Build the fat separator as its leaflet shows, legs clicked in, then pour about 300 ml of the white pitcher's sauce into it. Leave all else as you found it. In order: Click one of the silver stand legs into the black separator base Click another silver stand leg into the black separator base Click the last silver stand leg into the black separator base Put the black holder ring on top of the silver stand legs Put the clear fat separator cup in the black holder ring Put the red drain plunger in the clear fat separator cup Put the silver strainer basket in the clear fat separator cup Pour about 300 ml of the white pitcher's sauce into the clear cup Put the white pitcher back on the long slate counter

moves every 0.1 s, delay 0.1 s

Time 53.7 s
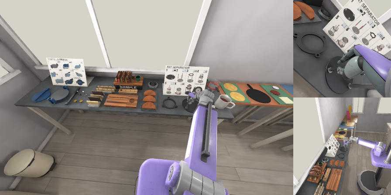C549 R598675386504600501490500599004t515537621i524558622m506556622r492529565l483531558e592625336 E505548

R500501500
R500497500
R500496500
R499495499
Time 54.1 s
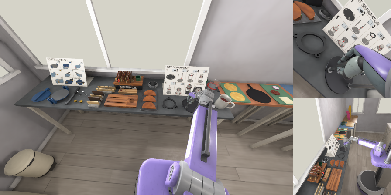C549 R598674386504600500490500599005t515537622i523558622m506556622r492529565l483531557e592624336 E505548

R499495499
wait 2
Rt501507498i499495499m500498499
R499497499t500501500i500501500m500500499r500500501
Rt500499500m500501500r500500499
R500495499i500501500r500500499
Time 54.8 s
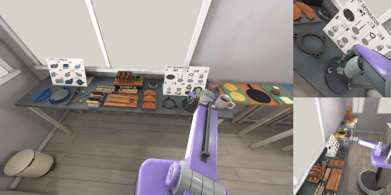C549 R596670387504600500491500600007t515536622i524559622m506557623r492529565l483531557e589620337 E505548

R500483499t500499499i500502500m500501500r500500499
R500468499i500503500
R500454499t500495500i500505500m500505500r500500501l500500501
R500447499t500491500i500510500m500512499r499500503l500499504
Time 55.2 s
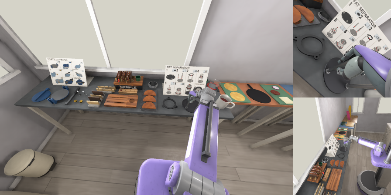C549 R598665386504600501490500599010t515535621i524561622m506559623r493529565l483531557e592615336 E505548

R500453500t500489500i500513500m500515499r499499506l499501508
R500464500t501488500i500515500m500513499r499502509l500501506
R501480500t501488500i500514500m500511500l500501504
Rr500502505l500501507
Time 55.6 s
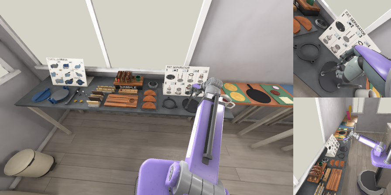C549 R598648386504600501490500599038t515522622i524577623m506575622r492529573l482531564e592603336 E505548

Ri500504500r500501504l500501506
R500500499i500500501l500501505
Ri500498500
Rt500498500i500499500
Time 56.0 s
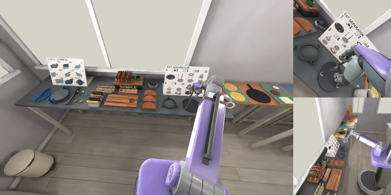C549 R598647386504600500490500599050t515516622i524583623m506580622r492531578l482532569e592603336 E505548

Rt499493501i498506499m500490497
Rt499485502i495515498m499476489
Rt500479501i495519497m499464476
Rt500481499i494516496m500468470
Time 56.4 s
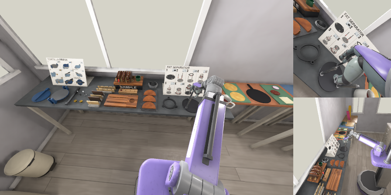C549 R598647386504600500490500599057t514506623i521591622m505564616r492531578l482532570e592603336 E505548

Ri496509497m501480476l500501501
hold
Rm501497494
hold
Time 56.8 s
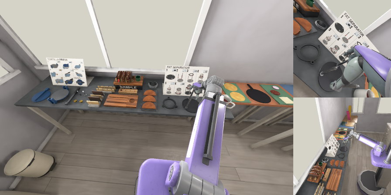C549 R598647386504600500490500599065t515490622i516603618m506537589r492531578l482532570e592603336 E505548

R497494500502500500500t501504500i500497501
R491484500504499499500t501507500i500494502
R482481505507497498500t500510500i499491503
R473489512509496497500t500510500i500492502
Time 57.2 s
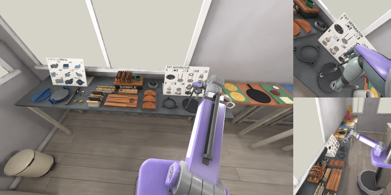C549 R596644386505600504489496599058t515495622i516600620m506536587r492531578l482532570e589600335 E505548

R467502521510495497500t500510496i500492501
R466513530510494498500t500512488i500491494
R469523531508493498500t500510487i500490489
R473534526506493499500t501509489i501489484
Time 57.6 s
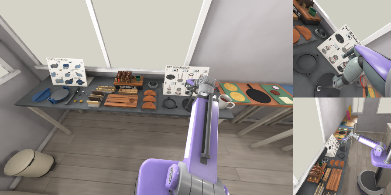C549 R583645396508598517481484597037t515510615i515588619m506536587r492531578l482532570e579607339 E505548

R478543514503493500500t501508493i501490488
R483549501500492501500t501509495i501490494
R487551489497492501500t501510496i501490498
R490550482494493502500t500503499i500498499
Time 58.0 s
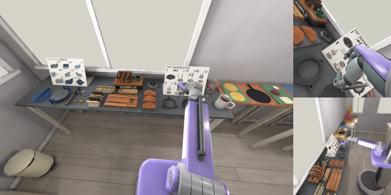C549 R574663401506598520471482594020t517520605i517575605m506536587r492531578l482532570e576622341 E505548

R491548479491493503500t501505498i501495498m500499497r500499497l501499498
R491547478488494503500t500501500i500498500m499500500r500500499l500500501
R491542480488495502500i500500501m500500501l500500501
R491532485490497502500t500503500i500497500m500500501r500500499l500500501
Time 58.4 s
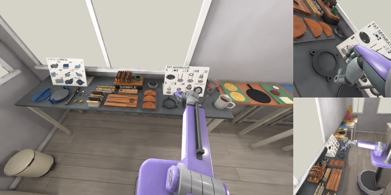C549 R570683392502600508463493593013t517525604i517570605m506536585r492531577l482532570e576634340 E505548

R493519491493498502500t500501500i500499500m500501501r499500500l500500501
R497508496
Rt501504499i501496499m500500498r500500498l501500499
Rt500500499i500499500m500500501r501500500l501501500
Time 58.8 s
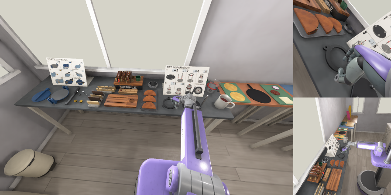C549 R568691389500600500461500592011t517526604i517569605m506536587r491531578l481532570e576637340 E505548

Rt500503499i500496499m500499499r500500498l501500499
Rt500499501i500501501m500500501r500500501l500501501
Rt500499501l500500501
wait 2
R500509499
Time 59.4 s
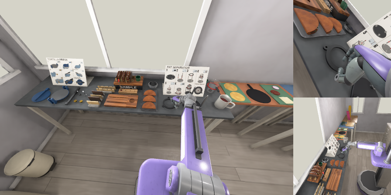C549 R568690389500600500461500592010t517527604i518568605m506536586r492531578l482532570e576637340 E505548

R500518499
R500522499500499499500
R500520499
R500517499
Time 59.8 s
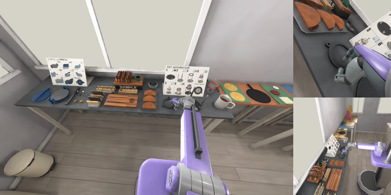C549 R568699388501600500460501592010t517527604i518568605m506536586r492531578l482532570e575644341 E505548

R501513499
R501507499
hold
Ri499500501
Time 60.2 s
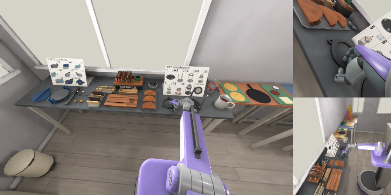C549 R568702388501600500460500592010t517527604i518568604m506536586r492531578l482532570e576646341 E505548

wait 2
Rt500503500i500498501
Rt500505500i500496500
hold
Ri500496500
Rt500502500i500496500
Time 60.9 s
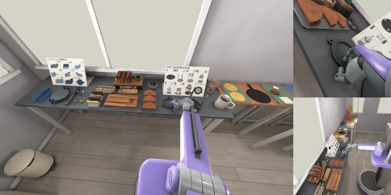C549 R568702389501600500460500592004t517531604i518566604m506536586r492531578l482532570e576646341 E505548

hold
Rt500502500i500496500
Rt500502500i500496500
Rt500503500
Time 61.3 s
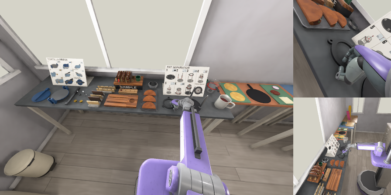C549 R568702388501600500460500592000t517533604i518562604m506536586r492531578l482532570e576646341 E505548

Rt500499500i500500501
Rt501502498i501497499m500500499r500500498l501500499
Rt501505496i501494497m500498496r500499496l501499496
Rt501508496i501492496l502499496
Ri501493497m500498496r500499496l502499496
Rt500508497i501492497m500498496r500499496l502500496
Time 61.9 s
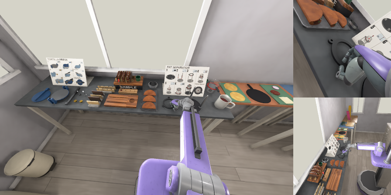C549 R568702388501600500460500592000t518535603i519560603m506534583r492530575l483531567e576646341 E505548

Rm500498496r500499496l501499496
Rm500499496r500499496l501499496
Rt501508496i502492496m500499496r500499496l501499496
Rm500499496r500499496
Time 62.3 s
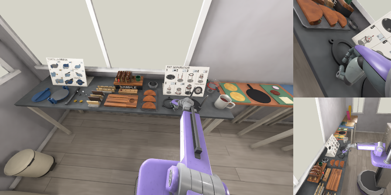C549 R568702388501600500460501592000t518535604i519560604m506533578r492529571l484530562e576646341 E505548

Rm500499496r500499496l501500502
hold
Rr500500498
hold
Rl501500503
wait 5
R500497500
R500493500
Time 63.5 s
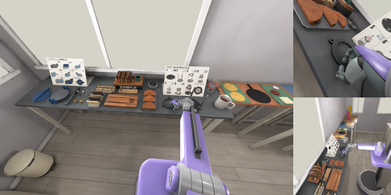C549 R568702388501600500460501592000t518535604i520560604m507532574r492529570l484529562e576646341 E505548

R500488499
R501483499
R503472499
R505460500
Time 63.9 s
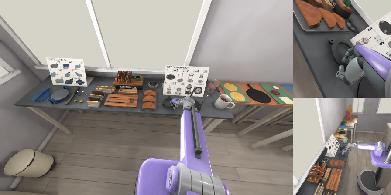C549 R568695388501600500460501592000t518535604i520560604m507532574r492529570l484529562e576640340 E505548

R509449500500499501500
R513445501
R518443501500499500500
R521443500500499500500
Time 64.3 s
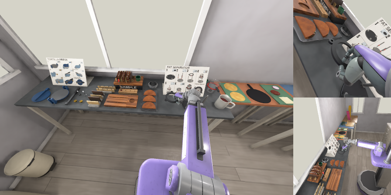C549 R573673389501600500459501591000t518535604i520560604m507532574r492529570l484529562e580623341 E505548

R525444499500498500500
R529447498
R537454497500499500500
R544463495500499500500
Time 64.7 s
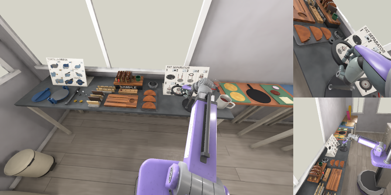C549 R584652388501600500457500590000t518535604i520560604m507532574r492529570l484529562e590607342 E505548

R553477493500498500500
R557491491
R560503491
R558508492500499500500
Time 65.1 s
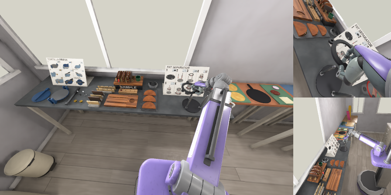C549 R606647386501600500456500590000t518535604i520560604m507532574r492529570l484529562e609602341 E505548

R548508494
R534506496
R518504497
hold
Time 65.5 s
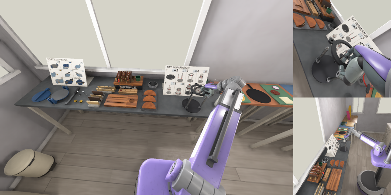C549 R619647385500600500456500590000t518535604i520560604m507532574r492529570l484529562e619601342 E505548

hold
hold
R500499500
hold
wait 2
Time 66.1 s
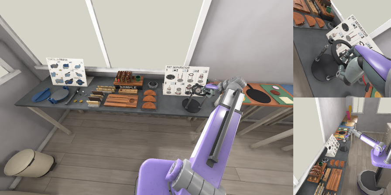C549 R619647385501600500456500590000t518535604i520560604m507532574r492529570l484529562e619601342 E505548

hold
R500506499501497501500
R500513499502495501500
R501513499502495501500
R501509499
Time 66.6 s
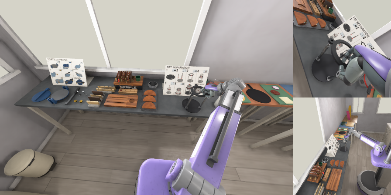C549 R619651385500600502452498588000t518535604i520560604m507532574r492529570l484529562e621605342 E505548

R500506499501499500500
R500505499
hold
hold
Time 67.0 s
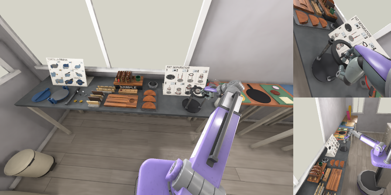C549 R620653385500600503451498587000t518535604i520560604m507532574r492529570l484529562e621607342 E505548

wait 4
R500503499
R499505499
R499504499
hold
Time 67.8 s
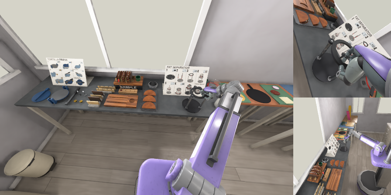C549 R619655385500600502451498587000t518535604i520560604m507532574r492529570l484529562e621608342 E505548

hold
hold
Rt500504498i500496498r500500499l500500501
Rt500500499i500499500r500500501l499500500
Rt500499500i500501500r500500499l501500500
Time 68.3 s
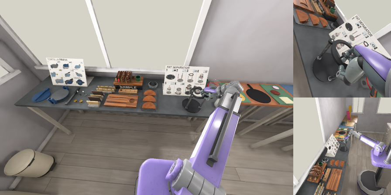C549 R619655385500600502451498587000t518535604i519560604m507532574r492529570l484529562e621608342 E505548

Rt500499500r500500499l501500500
Rt500499500i500501500r500500499l501500500
Rt500498500i500501500
R500499500t500494500i500505501m500500501r499500500l500500501
R500497500t500491501i499508501m500502506r499501503l499501504
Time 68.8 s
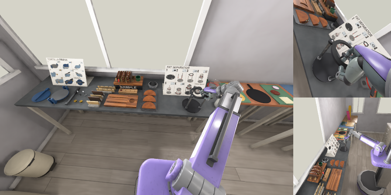C549 R619655385500600503451498587000t518532604i519563605m507532574r492529570l484529561e621608342 E505548

R500488499t499490500i498510500m500503509r499502505
R501479500501501499500t498490503i497510500m500503509r499502505l499503506
R505472503506505498500t498490502i498510500m500503507r500501503l500502505
R510471508511508496500i498508501r500501503
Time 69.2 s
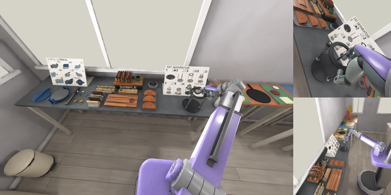C549 R620647386501600506453496588020t517520606i517575605m507535584r491531576l482531567e620602341 E505548

R516475514514511495500
R521482520515512496500m500501501l500501502
R524490523515514497500l500501502
R525495524514515498500l500501502
